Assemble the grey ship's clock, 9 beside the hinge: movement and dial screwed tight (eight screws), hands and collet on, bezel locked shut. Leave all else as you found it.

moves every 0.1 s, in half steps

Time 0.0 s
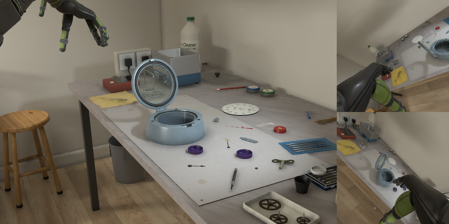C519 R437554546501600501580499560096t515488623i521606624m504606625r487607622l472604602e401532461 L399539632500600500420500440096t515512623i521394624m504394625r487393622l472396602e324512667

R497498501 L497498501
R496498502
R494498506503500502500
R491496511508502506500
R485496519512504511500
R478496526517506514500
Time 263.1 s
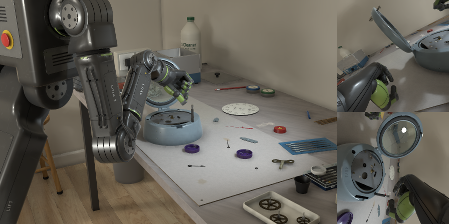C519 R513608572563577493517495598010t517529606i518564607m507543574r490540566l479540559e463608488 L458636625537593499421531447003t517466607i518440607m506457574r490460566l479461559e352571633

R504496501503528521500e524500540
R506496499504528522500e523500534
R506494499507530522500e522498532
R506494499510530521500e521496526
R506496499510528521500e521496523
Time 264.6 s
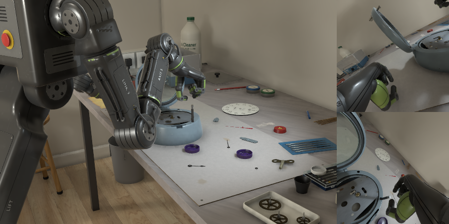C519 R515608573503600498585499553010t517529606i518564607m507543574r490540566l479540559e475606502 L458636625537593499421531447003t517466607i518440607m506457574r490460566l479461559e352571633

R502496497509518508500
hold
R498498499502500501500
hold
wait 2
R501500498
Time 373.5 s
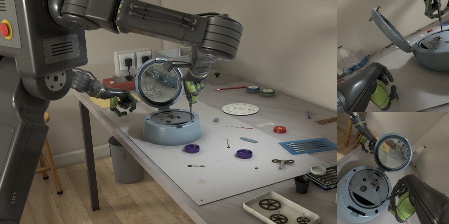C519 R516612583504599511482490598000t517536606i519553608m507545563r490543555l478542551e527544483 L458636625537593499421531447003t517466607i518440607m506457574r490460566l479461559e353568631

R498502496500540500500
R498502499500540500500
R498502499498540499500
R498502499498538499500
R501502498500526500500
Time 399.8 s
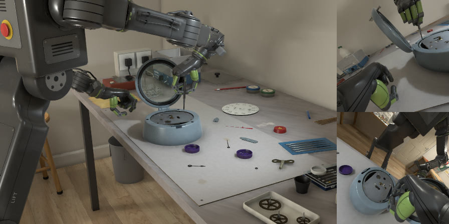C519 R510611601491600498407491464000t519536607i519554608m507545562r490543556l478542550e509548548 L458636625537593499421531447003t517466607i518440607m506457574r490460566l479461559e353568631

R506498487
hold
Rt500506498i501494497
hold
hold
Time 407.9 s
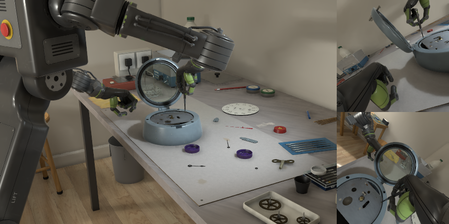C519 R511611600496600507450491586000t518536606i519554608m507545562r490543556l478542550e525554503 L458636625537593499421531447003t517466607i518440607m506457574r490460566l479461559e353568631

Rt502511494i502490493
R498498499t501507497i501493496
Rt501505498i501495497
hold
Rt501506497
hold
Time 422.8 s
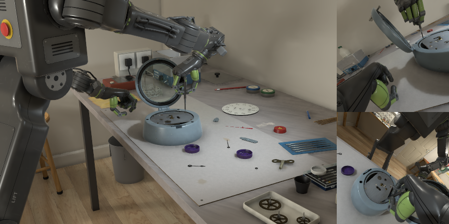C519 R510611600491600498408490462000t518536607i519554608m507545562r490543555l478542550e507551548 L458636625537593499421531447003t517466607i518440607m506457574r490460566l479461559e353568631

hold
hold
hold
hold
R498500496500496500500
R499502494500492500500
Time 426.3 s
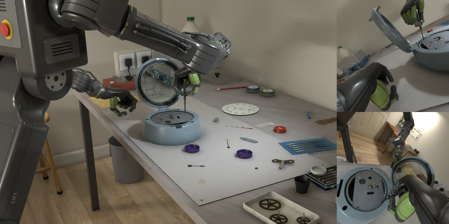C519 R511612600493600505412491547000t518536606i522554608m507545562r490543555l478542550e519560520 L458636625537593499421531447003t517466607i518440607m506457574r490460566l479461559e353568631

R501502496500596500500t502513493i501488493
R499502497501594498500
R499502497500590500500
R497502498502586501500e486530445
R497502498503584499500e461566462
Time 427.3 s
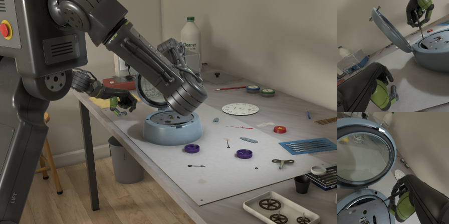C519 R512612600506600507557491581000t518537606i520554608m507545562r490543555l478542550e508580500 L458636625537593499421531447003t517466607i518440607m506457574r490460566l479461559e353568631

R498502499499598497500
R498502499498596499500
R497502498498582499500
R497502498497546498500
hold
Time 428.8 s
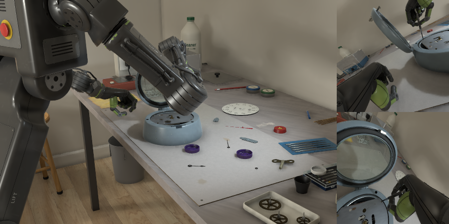C519 R511611599505600506537492593000t519536607i519554608m507545562r490543555l478542550e508580500 L458636624537593499421531447003t517466607i518440607m506457574r490460566l479461559e353568631

R497498501502398501500t501511494i502490493
R499496502503406502500t501513493i502489492
R502494501503412502500
R502494501502414501500i501488492
R499496502502414501500
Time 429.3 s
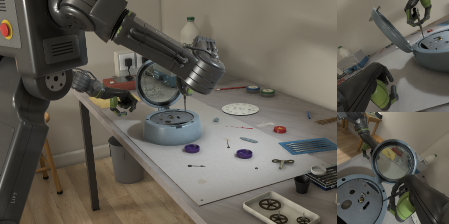C519 R511611600498600508454492589000t518536606i520554608m507545562r490543555l478542550e519567500 L458636625537593499421531447003t517466607i518440607m506457574r490460566l479461559e353568631

R496496502502412501500
R496496499502402501500
R496496499502394501500
R494496501500392500500e481456626
R496496499500392500500
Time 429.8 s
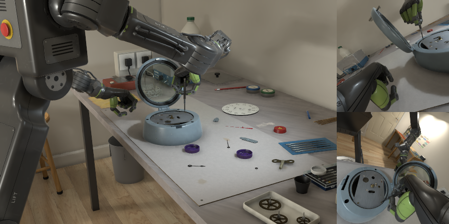C519 R510611600491600503402491515000t518536607i519554608m507545562r490543555l478542550e517561525 L458636625537593499421531447003t517466607i518440607m506457574r490460566l479461559e353568631

R497496498500392500500
R495498497498404499500
R497494498499444497500
R501496496
Ri502489493
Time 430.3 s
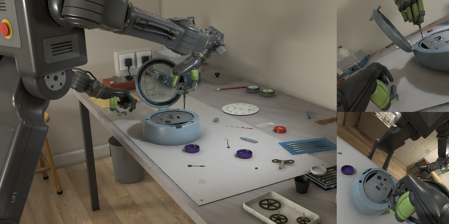C519 R510611600491600499408491461000t518536607i519554608m507545562r490543555l478542550e507552547 L458636625537593499421531447003t517466607i518440607m506457574r490460566l479461559e353568631

R501500496498500499500t502508496i502492495
Rt502505497i501494496
Rt501505497
hold
Ri500495497
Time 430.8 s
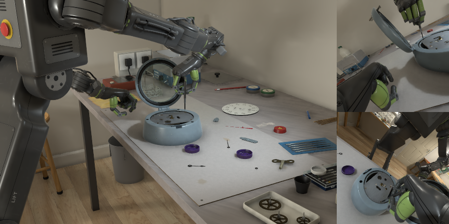C519 R510611600491600498408491461000t518536606i519554608m507545562r490543555l478542550e507552548 L458636625537593499421531447003t517466607i518440607m506457574r490460566l479461559e353568631

hold
hold
hold
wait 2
R499500494500478500500
R500502493500458500500
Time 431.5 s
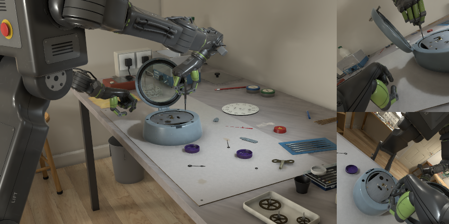C519 R510612600491600497413491452000t518536606i519554608m507545562r490543555l478542550e505551550 L458636625537593499421531447003t517466607i518440607m506457574r490460566l479461559e353568631

R498500496500448500500t501507497i501494497
R496500495500452500500t501508496i501493496
R496496495501470498500t501509495i502492495
Rt501508496i502493496
R500498493500498500500t501506497i501495497
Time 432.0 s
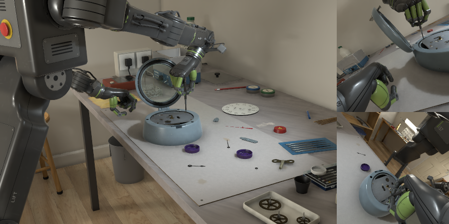C519 R510612600493600495429491430000t518536606i521554608m507545562r490543555l478542550e497548559 L458636625537593499421531447003t517466607i518440607m506457574r490460566l479461559e353568631

hold
hold
hold
hold
hold
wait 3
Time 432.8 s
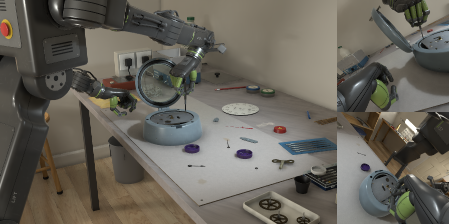C519 R510612600493600495430491430000t518536606i519554608m507545562r490543555l478542550e496547560 L458636625537593499421531447003t517466607i518440607m506457574r490460566l479461559e353568631

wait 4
R497500493500502500500
R497500493500508500500
R499500494500520500500
R501500496500544500500e541510460
R498502496500566500500i501494497
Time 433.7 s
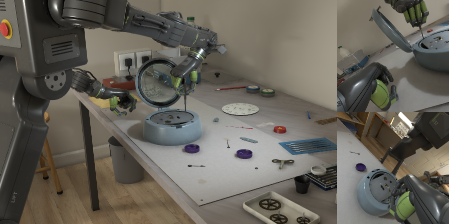C519 R510612600492600496418491443000t519536606i519554608m507545562r490543555l478542550e501549555 L458636625537593499421531447003t517466607i518440607m506457574r490460566l479461559e353568631

R499502494500582500500t500507497i501493496
R501500496502592501500t501509496i502492495
R503502495502596501500t501510495i502490494e559540383
R501502496500598500500t501511495i501489494
R499502497500598500500t501512494i500488493
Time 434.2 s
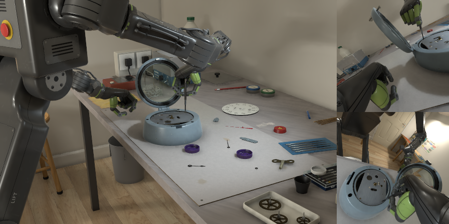C519 R511613600492600503403492522000t518536606i519554608m507545562r490543555l478542550e518559526 L458636625537593499421531447003t517466607i518440607m506457574r490460566l479461559e353568631

R499502497502598501500t502512494
R499502497502598501500
R499502497500596500500
R497502498501592498500e493522428
R497502498503588499500e469552446
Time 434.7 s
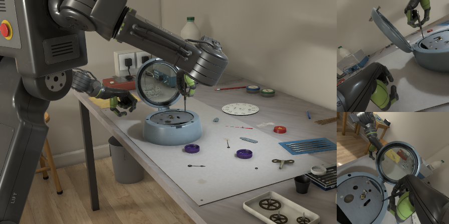C519 R511612600498600508457492590000t518536606i519554608m507545562r490543555l478542550e520564501 L458636625537593499421531447003t517466607i518440607m506457574r490460566l479461559e353568631

R497502498503586499500e460560463
R497504498500586500500
R498502499498588499500
R498504499499592497500
R498504499499596497500
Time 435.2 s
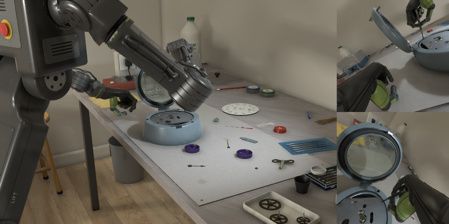C519 R511612600504600508536491593000t518536606i519554608m507545562r490543555l478542550e509578498 L458636625537593499421531447003t517466607i518440607m506457574r490460566l479461559e353568631

R498504499498598499500
R497504498498598499500
R497504498499598497500
R497502498499576497500
R497502498498538499500
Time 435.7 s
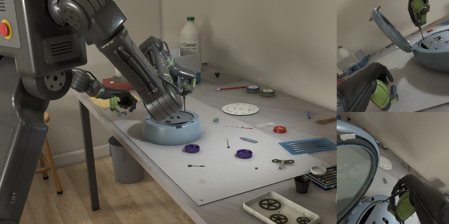C519 R511612599509600503593491534000t518536606i519554608m507545562r490543555l478542550e492590516 L458636625537593499421531447003t517466607i518440607m506457574r490460566l479461559e353568631

hold
hold
hold
R499498497497500501500
R500492500498492503500
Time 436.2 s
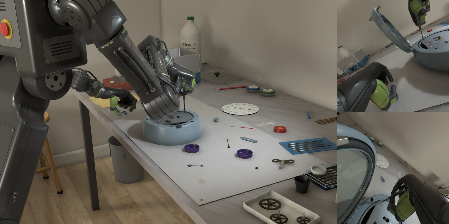C519 R511612599509600502595491530000t518536606i519554608m507545562r490543555l478542550e491590518 L458636625537593499421531447003t517466607i518440607m506457574r490460566l479461559e353568631

R502490501499454502500t502511495i502490493
R501492498500414500500t501507497i501493496e560476427
R501496496500396500500t501506497i501494496e573462416
R499496497501392503500t501508496i502493495
R498496499501392503500t501509496i502492495
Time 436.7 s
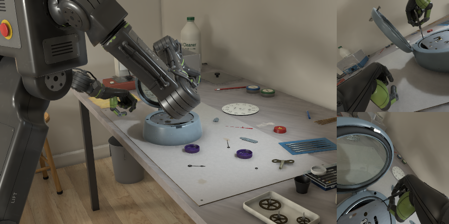C519 R511611600505600505550493586000t518536606i519554608m507545562r490543555l478542550e506582502 L458636624537593499421531447003t517466607i518440607m506457574r490460566l479461559e353568631

R500496500502396501500t501511494i502490493
R500496500502402501500t501512494i501489493
R500496500503408502500i501488492
R500496500503410502500t502512493
R499496502502410501500
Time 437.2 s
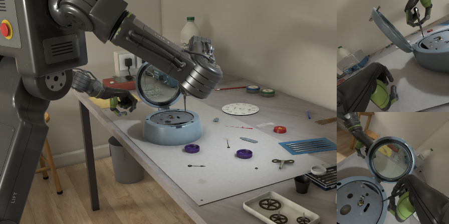C519 R511611600499600507464493593000t518536607i519554608m507545562r490543555l478542550e517569500 L458636625537593499421531447003t517466607i518440607m506457574r490460566l479461559e353568631

R496496502502408501500
R494496501502400501500
R496498499500394500500
R496498499500392500500e484454624
R494498498500392500500
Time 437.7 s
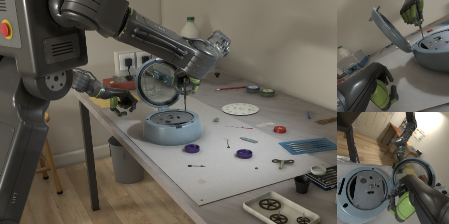C519 R510612600493600503404493525000t518536606i519554608m507545562r490543555l478542550e516561526 L458636625537593499421531447003t517466607i518440607m506457574r490460566l479461559e353568631

R497496498500392500500
R496496495498402499500
R498494496498440499500
hold
Rt502511494i502490493
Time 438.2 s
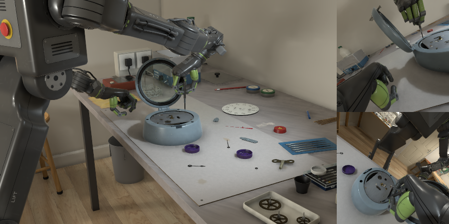C519 R510611600492600498409492460000t518536606i519554608m507545562r490543555l478542550e507552548 L458636625537593499421531447003t517466607i518440607m506457574r490460566l479461559e353568631

Rt501507497i501493496
Rt501505497i501495496
hold
hold
Ri501494497
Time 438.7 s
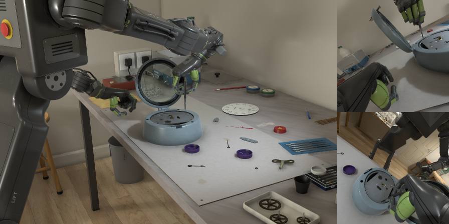C519 R510611600492600498409492460000t518536606i519554607m507545562r490543555l478542550e507552548 L458636625537593499421531447003t517466607i518440607m506457574r490460566l479461559e353568631

hold
hold
hold
hold
hold
R498502496501474498500
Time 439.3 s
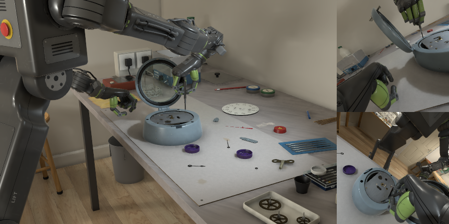C519 R510611600493600498409492458000t518536606i519554608m507545562r490543555l478542550e507552548 L458636625537593499421531447003t517466607i518440607m506457574r490460566l479461559e353568631

R496504495501454498500
R495500497500466500500t500507498
Rt500506498i501495497
R499496494500498500500
hold
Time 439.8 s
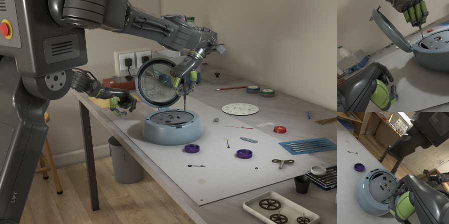C519 R510612600493600496420493441000t518536607i519554608m507545562r490543555l478542550e502550554 L458636625537593499421531447003t517466607i518440607m506457574r490460566l479461559e353568631

hold
hold
R497498498
hold
hold
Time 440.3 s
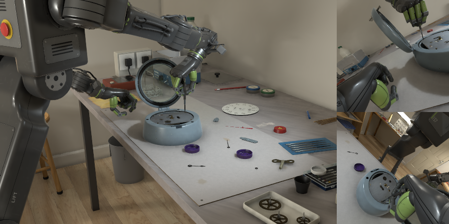C519 R510612600493600496420493441000t518536607i519554608m507545562r490543555l478542550e502550554 L458636625537593499421531447003t517466607i518440607m506457574r490460566l479461559e353568631

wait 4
R499498494
R500500493
R499502494500508500500
R499502497500522500500
R499502497500546500500t501506497i501494497
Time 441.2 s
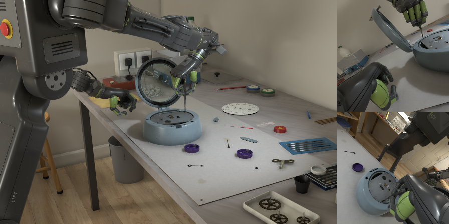C519 R510613600493600497415493447000t518536606i519554608m507545562r490543555l478542550e503551552 L458636625537593499421531447003t517466607i518440607m506457574r490460566l479461559e353568631

R499502497500570500500t501508496i501493496e548530428
R501502496500590500500t501509495i502492495
R501502496502600501500t501510495i502490495
R501502496502602501500t501511495i502489494e541542381
R502502497500604500500t501512494i501488493
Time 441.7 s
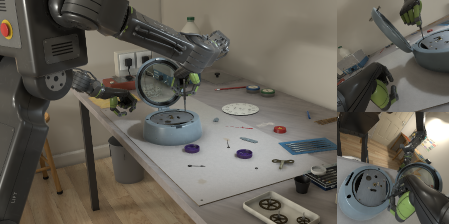C519 R510613600494600503403493524000t518536606i520554608m507545562r490543555l478542550e516561526 L458636625537593499421531447003t517466607i518440607m506457574r490460566l479461559e353568631

R499502497500604500500
R499502497502604501500t502512493
R499502497502602501500e499522411
R498502499502600501500e476544431
R497502498500596500500e452568456
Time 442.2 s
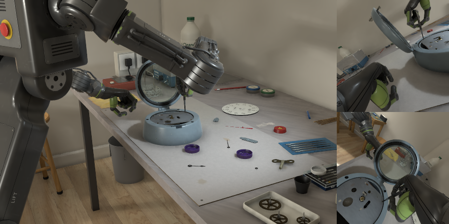C519 R511613600498600507463493593000t518536606i520554608m507545562r490543555l478542550e517569501 L458636625537593499421531447003t517466607i518440607m506457574r490460566l479461559e353568631

R499502497500596500500
R499502497501598498500e446560495
R498502499499600497500
R498502499498604499500
R499502497498604499500
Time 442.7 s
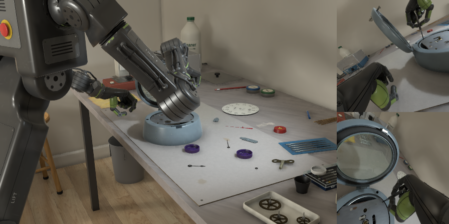C519 R511613600504600506551493586000t518536606i520554608m507545562r490543555l478542550e502586502 L458636625537593499421531447003t517466607i518440607m506457574r490460566l479461559e353568631

R499504497499606497500
R499504497499604497500
R497502498498574499500
R497502498498532499500
hold
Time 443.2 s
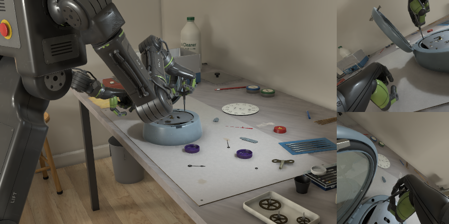C519 R511613600507600502595492531000t518537606i520554608m507545562r490543555l478542550e487592518 L458636625537593499421531447003t517466607i518440607m506457574r490460566l479461559e353568631

hold
R501496496500500500500
R501492496502494501500
R501490498502456501500t502510495i501489493e537492460
R499492497500414500500t502506497i501493495e563480427
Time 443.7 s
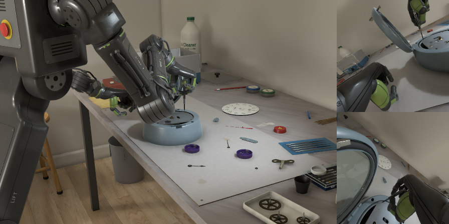C519 R511612600507600503590493543000t518536606i520554608m507545562r490543555l478542550e490592515 L458636625537593499421531447003t517466607i518440607m506457574r490460566l479461559e353568631

R501496496500396500500i500493496e575466416
R499496497502392501500t501507497i499492495
R500496500503390502500t501509496i501492495
R499496502502392501500t501510495i502491494
R500494500502398501500t501512494i502490493
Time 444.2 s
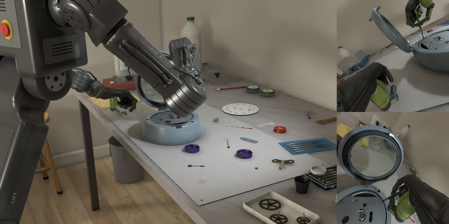C519 R511612600502600506513494599000t518536606i521554608m507545562r490543555l478542550e509579498 L458636625537593499421531447003t517466607i518440607m506457574r490460566l479461559e353568631

R500496500502404504500t502512493i501488492
R500496500502404504500i500488492
R499494502503404502500
R496494502502400501500
R494496501502394501500
